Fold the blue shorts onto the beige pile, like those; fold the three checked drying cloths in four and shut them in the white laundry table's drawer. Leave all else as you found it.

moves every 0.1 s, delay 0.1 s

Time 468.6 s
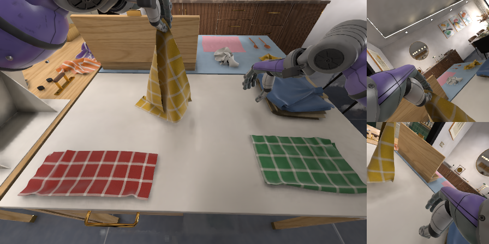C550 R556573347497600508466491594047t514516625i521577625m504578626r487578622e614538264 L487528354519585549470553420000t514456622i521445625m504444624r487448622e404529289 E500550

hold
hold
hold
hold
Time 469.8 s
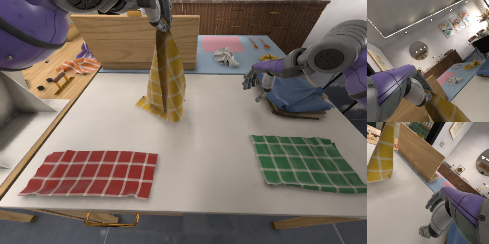C550 R556573347497600508466491594047t514516625i521577625m504578626r487578622e614538264 L487528354518585549470553420000t514456622i521445625m504444624r487448622e404529289 E500550

hold
hold
hold
hold
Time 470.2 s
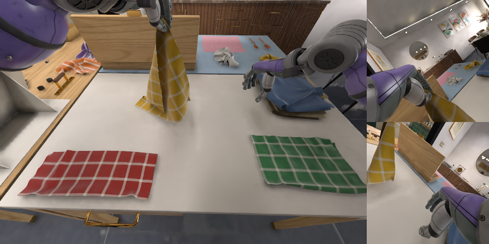C550 R556573347497600508466491594047t514516625i521577625m504578626r487578622e614538264 L487528354518585549470553420000t514456622i521445625m504444624r487448622e404529289 E500550

hold
hold
hold
hold
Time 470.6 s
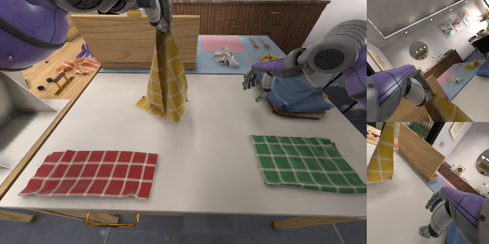C550 R556573347497600508466491594047t514516625i521577625m504578626r487578622e614538264 L487528354518585549470553420000t514456622i521445625m504444624r487448622e404529289 E500550

hold
R500500499499500502500 L499498499500501500500
R501499498498500504500 L498497498500503500500e495496496
R502498497498500506500 L497495496500505500500e493494494
